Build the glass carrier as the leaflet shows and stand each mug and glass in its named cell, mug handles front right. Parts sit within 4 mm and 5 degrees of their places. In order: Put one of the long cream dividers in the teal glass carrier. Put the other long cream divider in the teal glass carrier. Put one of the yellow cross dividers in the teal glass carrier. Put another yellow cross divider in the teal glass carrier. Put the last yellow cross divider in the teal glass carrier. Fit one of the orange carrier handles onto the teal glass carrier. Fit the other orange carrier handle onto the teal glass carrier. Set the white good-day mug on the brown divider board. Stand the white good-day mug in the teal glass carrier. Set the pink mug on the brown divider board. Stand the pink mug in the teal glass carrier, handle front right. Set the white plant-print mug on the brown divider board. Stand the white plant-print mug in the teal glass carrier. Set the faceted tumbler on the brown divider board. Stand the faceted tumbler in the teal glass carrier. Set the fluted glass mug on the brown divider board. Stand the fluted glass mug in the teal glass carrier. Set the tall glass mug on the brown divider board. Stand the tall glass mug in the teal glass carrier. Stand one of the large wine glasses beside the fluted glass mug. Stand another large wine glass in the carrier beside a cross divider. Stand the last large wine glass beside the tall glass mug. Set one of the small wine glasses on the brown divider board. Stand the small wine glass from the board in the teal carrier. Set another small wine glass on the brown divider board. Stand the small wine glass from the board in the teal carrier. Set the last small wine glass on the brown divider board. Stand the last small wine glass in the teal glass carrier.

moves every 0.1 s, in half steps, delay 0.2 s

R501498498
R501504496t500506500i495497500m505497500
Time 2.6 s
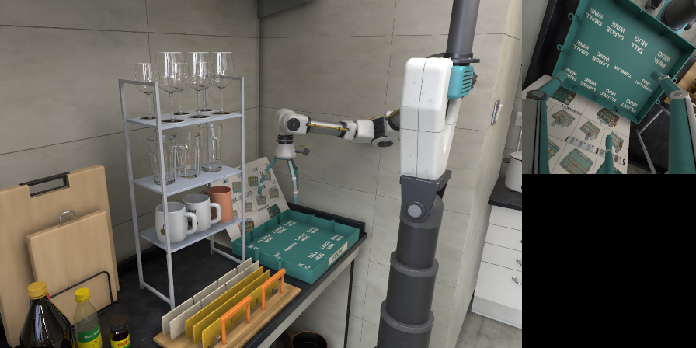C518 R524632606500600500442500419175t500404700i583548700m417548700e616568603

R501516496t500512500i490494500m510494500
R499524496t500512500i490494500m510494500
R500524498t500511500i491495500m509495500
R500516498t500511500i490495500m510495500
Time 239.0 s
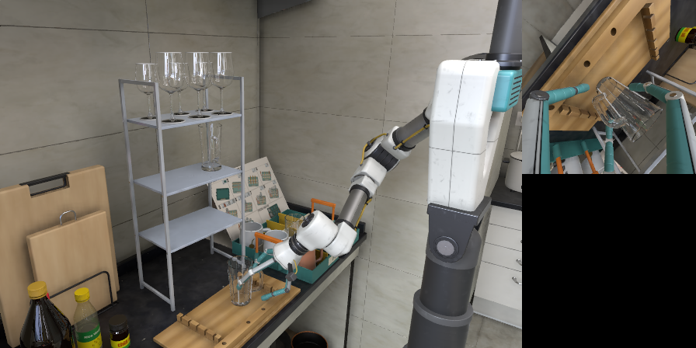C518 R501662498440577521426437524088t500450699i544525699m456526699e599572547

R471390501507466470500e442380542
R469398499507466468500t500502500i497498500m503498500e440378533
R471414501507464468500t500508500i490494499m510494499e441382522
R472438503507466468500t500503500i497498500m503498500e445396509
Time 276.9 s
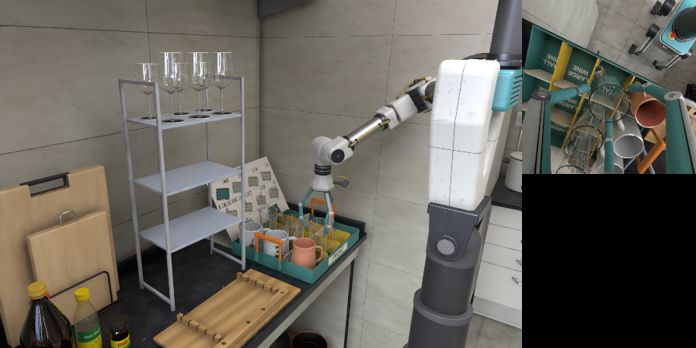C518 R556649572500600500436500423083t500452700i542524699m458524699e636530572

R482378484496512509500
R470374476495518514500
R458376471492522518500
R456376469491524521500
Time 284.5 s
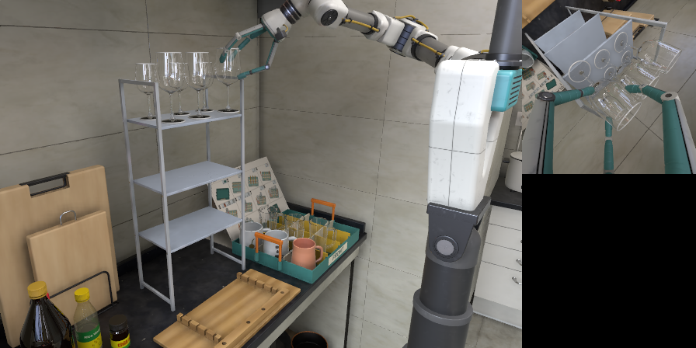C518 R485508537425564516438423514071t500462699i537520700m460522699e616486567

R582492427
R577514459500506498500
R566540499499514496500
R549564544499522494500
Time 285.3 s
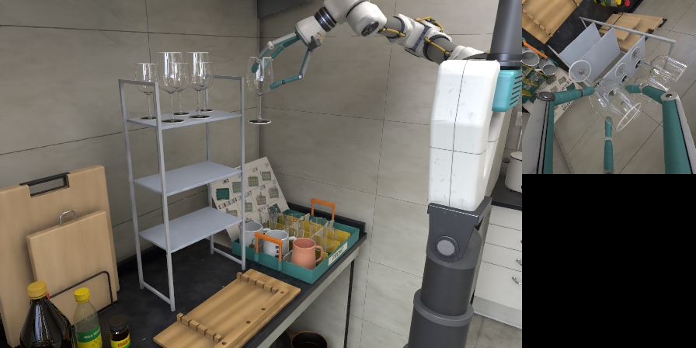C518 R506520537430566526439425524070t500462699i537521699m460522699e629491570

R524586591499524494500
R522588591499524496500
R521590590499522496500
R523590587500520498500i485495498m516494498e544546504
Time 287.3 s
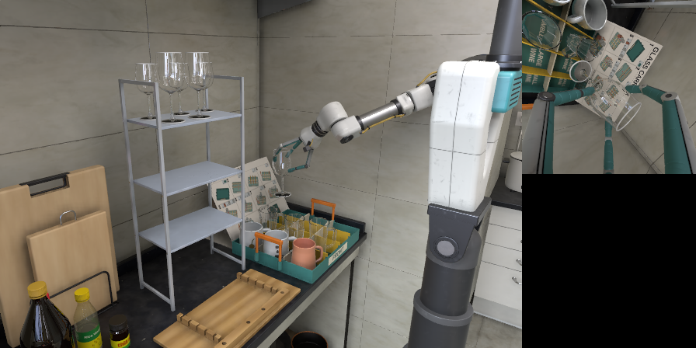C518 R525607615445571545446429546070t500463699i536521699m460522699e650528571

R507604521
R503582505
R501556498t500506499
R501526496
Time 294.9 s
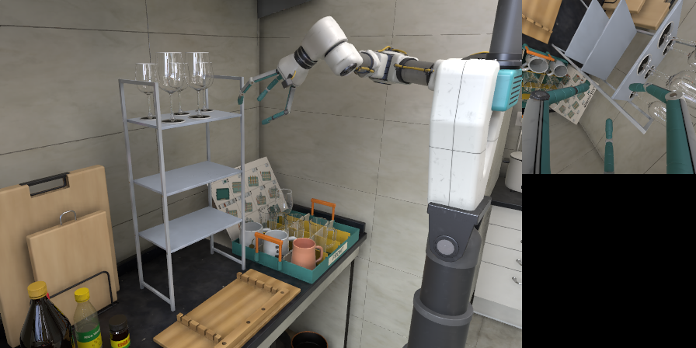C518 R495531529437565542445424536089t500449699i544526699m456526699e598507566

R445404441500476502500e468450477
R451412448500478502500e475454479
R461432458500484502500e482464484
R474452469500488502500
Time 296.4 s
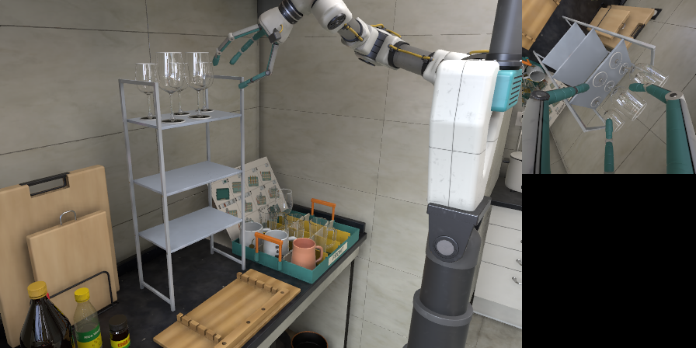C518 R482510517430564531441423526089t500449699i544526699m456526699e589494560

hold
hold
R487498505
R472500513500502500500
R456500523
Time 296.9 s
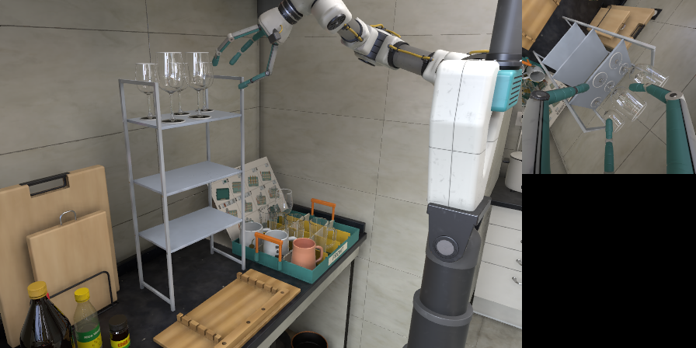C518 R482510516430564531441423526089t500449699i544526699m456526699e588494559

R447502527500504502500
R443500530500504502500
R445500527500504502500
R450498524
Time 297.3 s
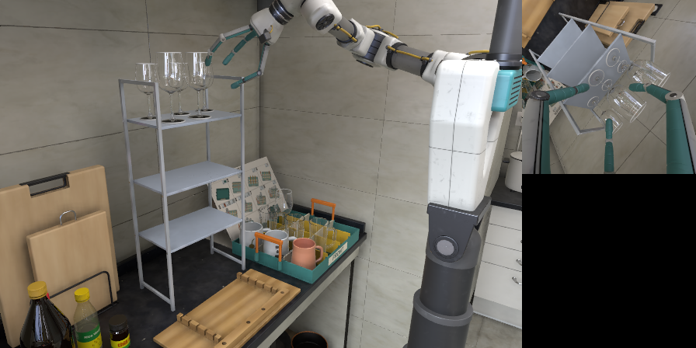C518 R473511522430564532442423527089t500449699i544526699m456526699e585496558

R457500518500502500500
R463498517
R466498514e490502494
R470498513e495496495
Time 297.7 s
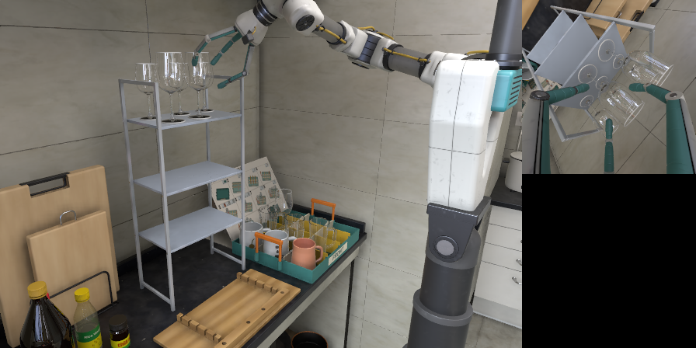C518 R465511526431565533442424528089t500449699i544526699m456526699e581496556

R474498510e495500497
hold
R492496500
hold
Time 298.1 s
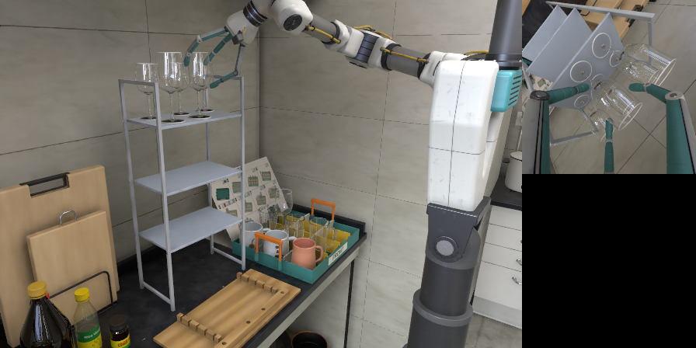C518 R460511529431564533442424528089t500449699i544526699m456526699e580496555

Rt500503500i498498500m502498500
R501498496t500505500i496497500m504497500
Rt500505500i496497500m504497500
Rt500505500i496497500m504498500
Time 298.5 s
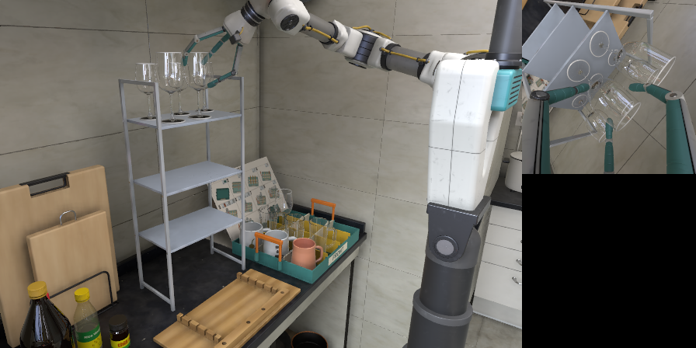C518 R460511529431564533442423528084t500452699i542524699m458524699e580496554

Rt500505500i496498500m504498500
Rt500505500i496498500m501500500
Rt500499500i496498500
Rt500503500i495497500m505497500
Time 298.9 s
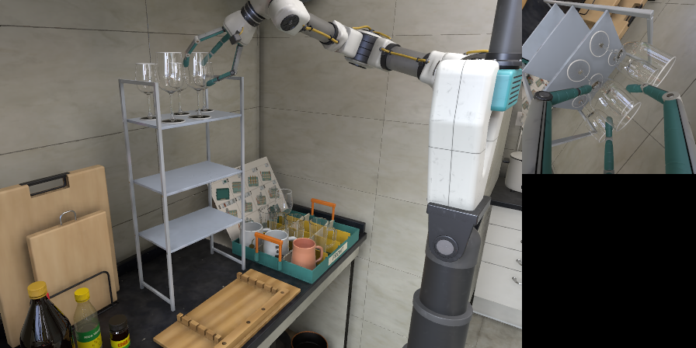C518 R460511529431564533442423528075t500457700i537521700m460523699e580496555

Rt500508499i490494499m512493499
Rt500513498i485492497m516491498
Rt500511498i485492497
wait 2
R506490490
R513482485
R523480474
R533482466
R541486457
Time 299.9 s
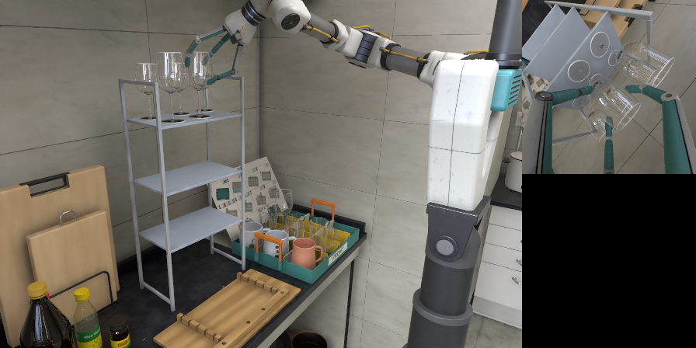C518 R461510528431564533442423528072t500459699i537521699m461522700e580495554

R547488454
R558488443i485494498m516493498e514486505
R570488432e513482503
R579488426e511482502
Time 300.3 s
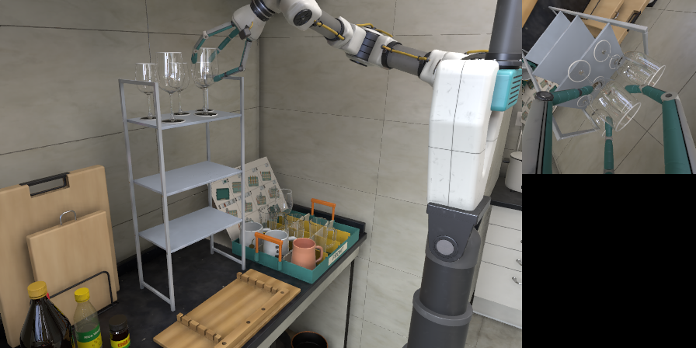C518 R469508520431564533442423528072t500459699i537521699m461522700e581494555

R583492427e511482502
R587500449500500498500e523488511
R589512477497500495500
R583534521496504493500
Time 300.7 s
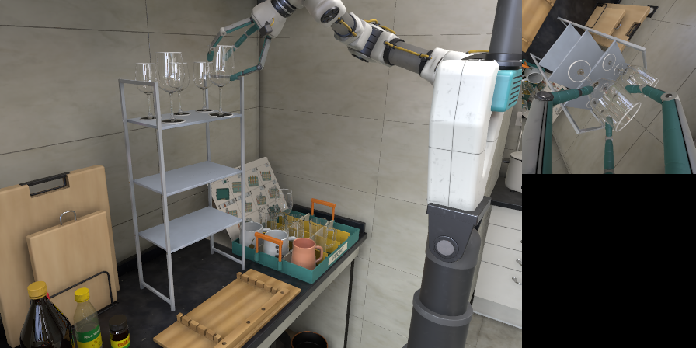C518 R482506510430564533443423528072t500459699i537521699m461522700e583490555

R573552557496510493500
R562568580497514495500
R554574588497518497500
R550576589497520497500
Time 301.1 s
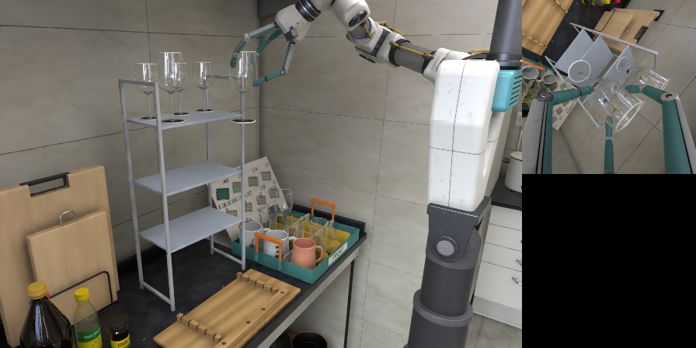C518 R497515517434567534441426532072t500459699i537521699m461522700e594495563

R549576587499520496500e583552538
R547576587499520496500i484495497m517494497e583550532
R549576585500520498500e586548527
R549576587500520498500
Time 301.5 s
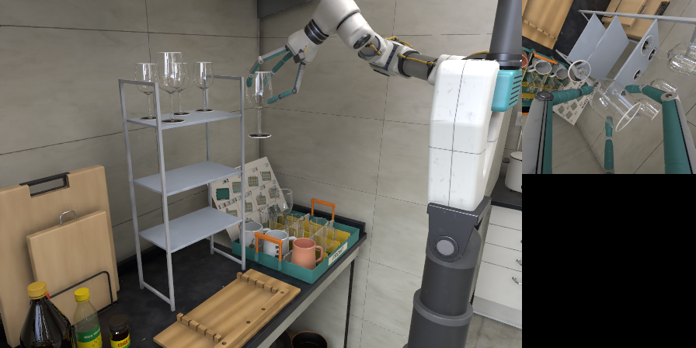C518 R505527532439568540444427539072t500459699i537521699m461522700e608505569

R549576587500520498500
R548576589499520496500
R547576587499520496500
R547576587500520498500
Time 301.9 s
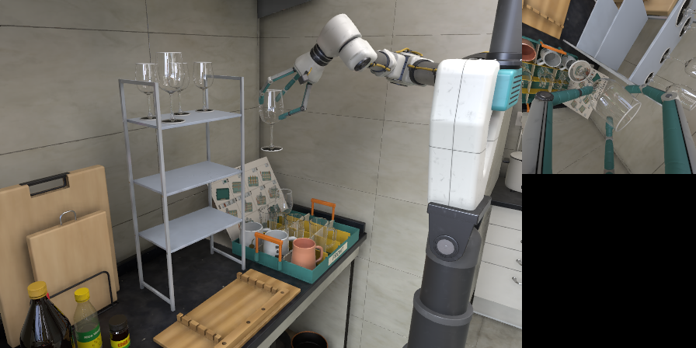C518 R516543550446570547449428547072t500460699i537521699m461523699e622514573

R549576587500520498500e587534502
R550576589500520498500e586532498
R550574589500520498500e581528495
R548574589500520498500e574524493
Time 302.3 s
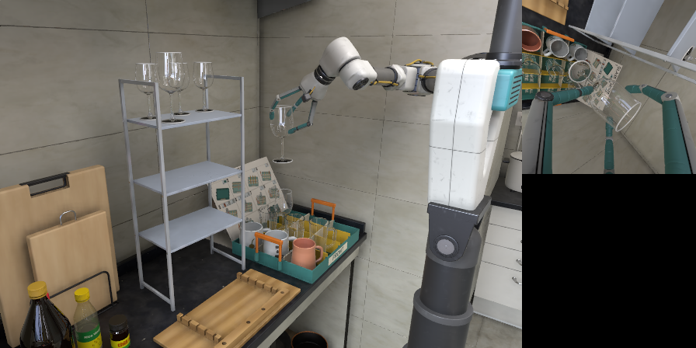C518 R524557567453571553454430554072t500460699i537521699m461523699e636521573

R547576587500520498500
R548576589500520498500
R547578587500518498500
R548582583500514498500
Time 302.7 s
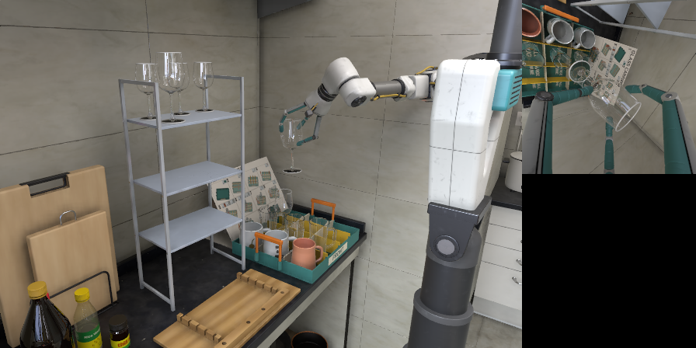C518 R532570582460572557459431559072t500460699i537521699m461523699e647525572

R547588575
R546598565502498500500t500507499i484496497
R543608553502486501500e567512480
R542616539503476503500e575504478
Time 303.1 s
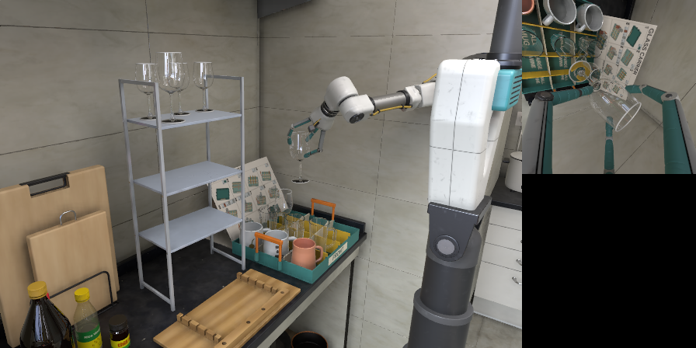C518 R542588599465573559462431562072t500460699i537521699m461523699e657529570

R537620528503468503500
R533624519503468503500
R526626512502472501500
R518620506500480502500
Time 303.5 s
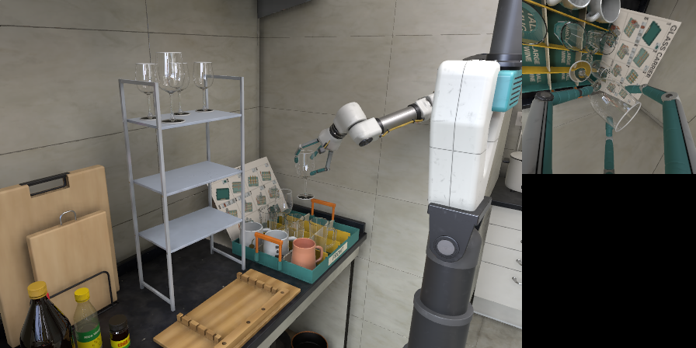C518 R547606605456571555455430556072t500460699i536521699m461523699e667531567

R508606500
R503580497
R501552496
R501524496
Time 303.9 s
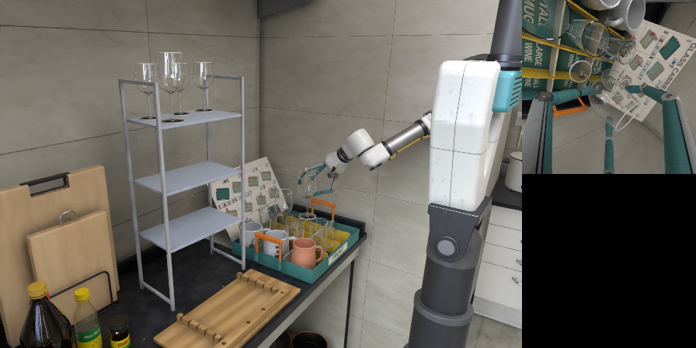C518 R549627606450571550450429550072t500460699i536521699m461523699e667537565

hold
R499498496
hold
hold
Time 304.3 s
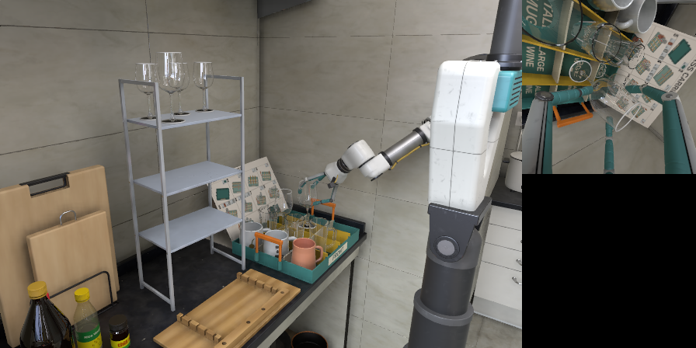C518 R550633606450571549450429550072t500460699i536521699m461523699e666539565

hold
hold
R500494498
Rt500506500i483496498m517494497
R500494498
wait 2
R504508499502500501500i483497497
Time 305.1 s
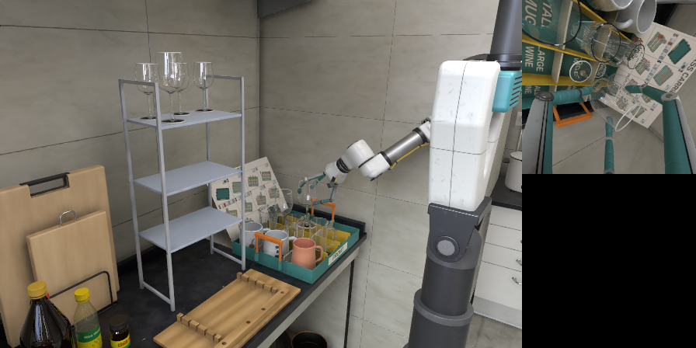C518 R549633606450571549450429550072t500460699i536521699m461523699e666539565

R508522500505500505500
R508538498
R506546499m517495497
R501548498e483522498
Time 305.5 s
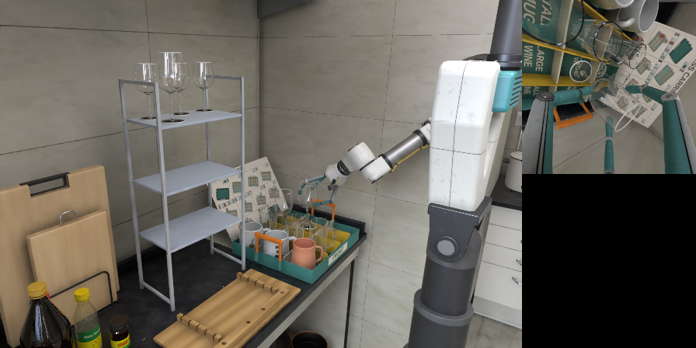C518 R550637607448569551451427549072t500460699i536522699m461523699e666541565

R500546498
R499538496
R501528496
R501520496
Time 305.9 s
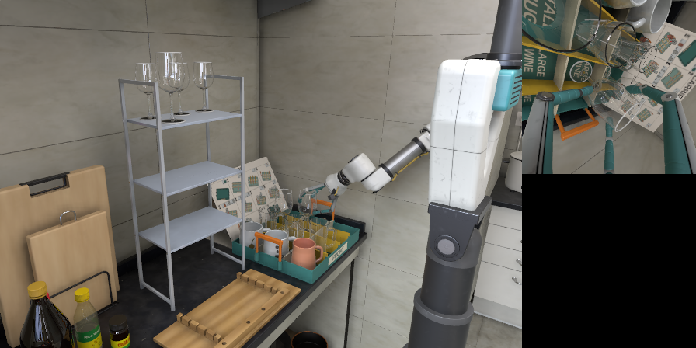C518 R550645607448569551452427549072t500460699i536522699m461523699e663545564

R501516498
hold
R500502498t500504499i488497498m513496498
Rt500501500i496499500m504499500
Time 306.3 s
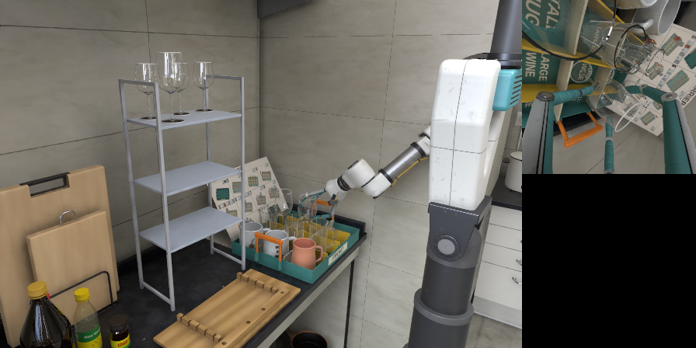C518 R550649607448569551452427549072t500460699i536522699m461523699e662547564

Rt500499500i501500500m499500500
Rt500499500i501501500m499501500
Rt500498500i501501500m499501500
Rt500498500i502502500m499501500
Rt500493500i504503500m496503500
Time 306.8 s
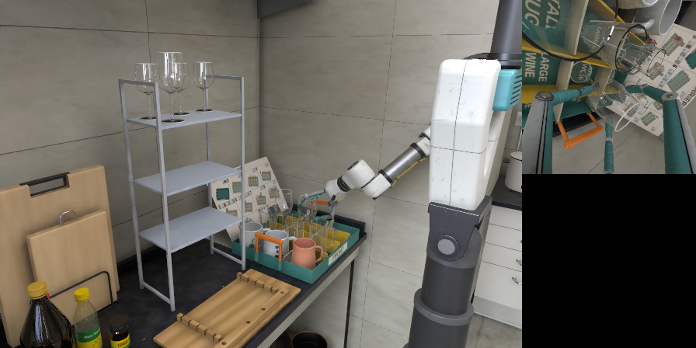C518 R550649607448569551452427549077t500457699i538523700m459524699e662547564

Rt500491500i507503500m494503500
Rm496502500
Rm499500500
Rm501499500
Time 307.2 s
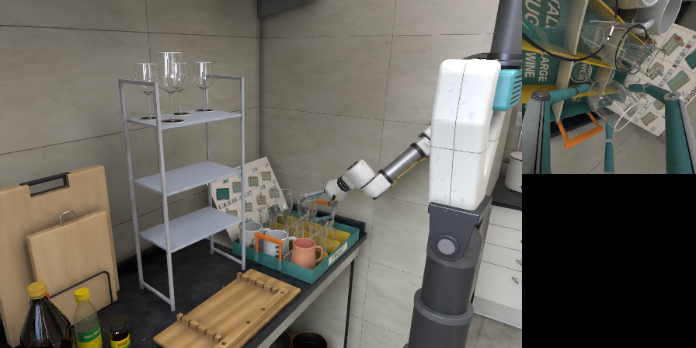C518 R550649607448569551452427549091t500448699i545526700m455526699e662547564

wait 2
R511484487
R521470477
R533454466
R537444458t500501500i499499500m501499500
R529436450
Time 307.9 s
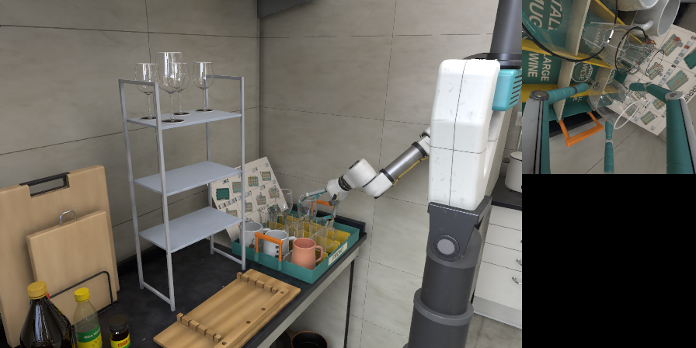C518 R553645604448569551452427549091t500448699i545526700m455526699e666544563

R513430443
R483420436
R455414431
R437408424e473492515
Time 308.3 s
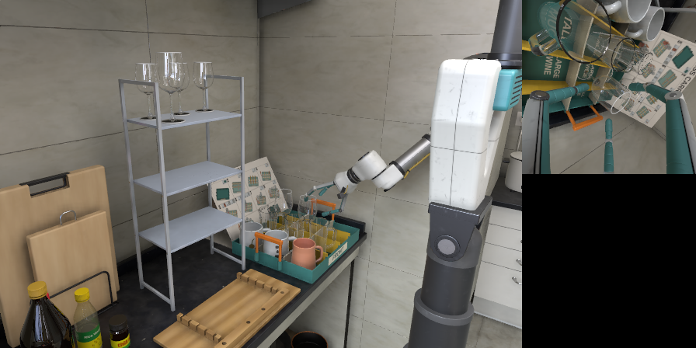C518 R557635596448569551452427549089t500449699i544525700m455525699e672539563

R430406422
R430406422
R432406421
R432406421
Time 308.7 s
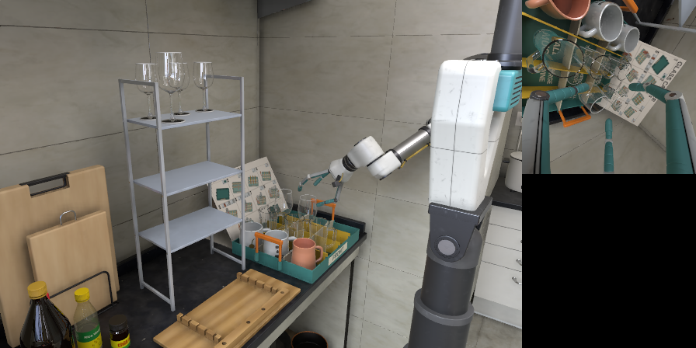C518 R546619584448569551452427549089t500449699i544525700m456525699e665539565

R430406422
R430406422502498500500e418502517
R430406422
R430404422
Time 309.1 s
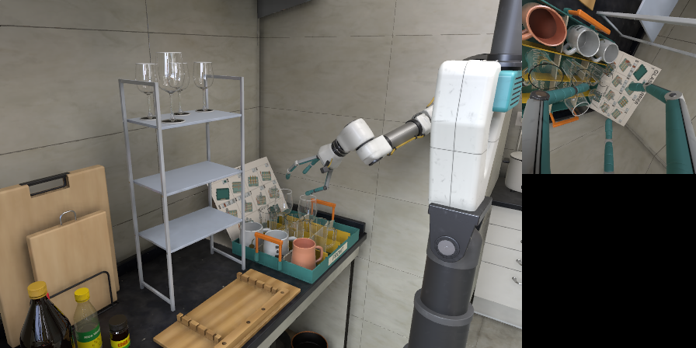C518 R534603571448569551452427549089t500449699i544525700m456525699e652541568

R432406420
R432406420e386488504
R432406421e383478501
R430406422e377470494
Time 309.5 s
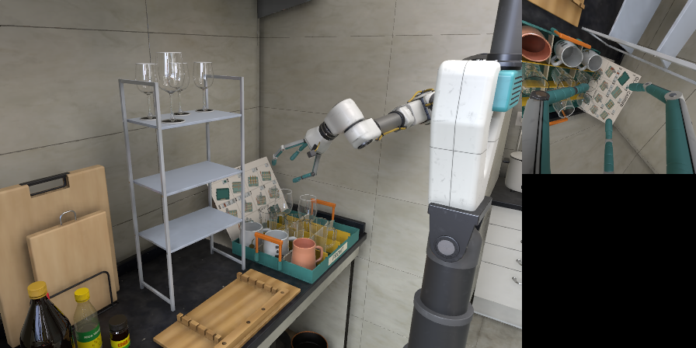C518 R520585555447568551451427548089t500449699i544525700m456525699e632541570

R430406422
R430406422
R432406421
R432406420e385450467
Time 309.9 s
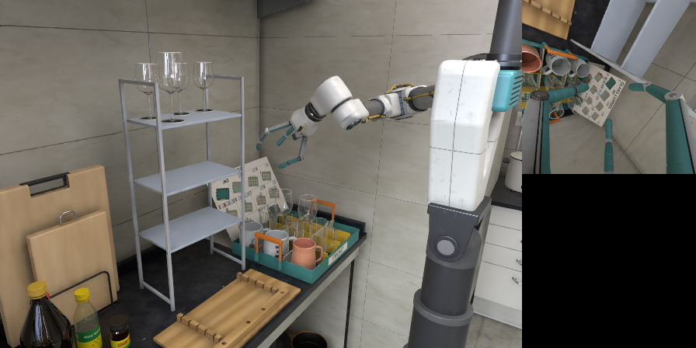C518 R508569542448568551451427548089t500449699i544525700m456525699e608536568

R432406421500498500500e396414467
R432406421e413376469
R434406421500494502500e431352469
R434406421500492502500e444348462
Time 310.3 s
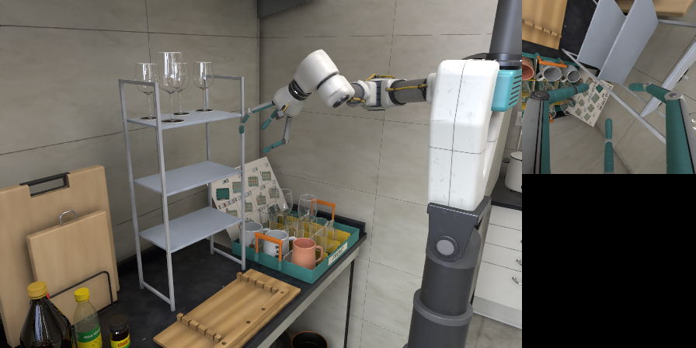C518 R495553529447568551451427547089t500449699i544525700m456525699e588522562

R435406423500490502500e448376453
R435406423500488502500e449412448
R435406423500486502500e451438448
R435408423503484503500e453450447
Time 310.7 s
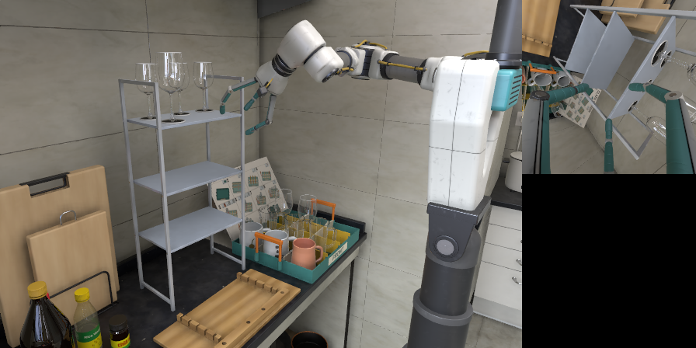C518 R485538517445567549450426545089t500449699i544525700m456525699e577499553

R435408425503482503500e457454447
R438412428503482505500e463456449
R443420433503484503500
R457438448503488503500
